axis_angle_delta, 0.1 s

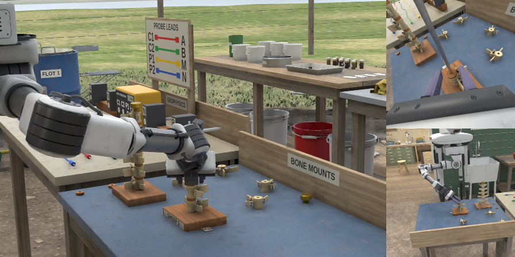R 637 -84 110, 41 70 -59, 86 -51 0, 40. Base. Camera -126 -1349 546, 51 83 -21, 85 -53 -3

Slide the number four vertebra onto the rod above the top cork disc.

position: -0.9 -2.3 1.7; rotation: -0.97 0.22 -0.03 0.3
base: 0.0 0.0 0.0
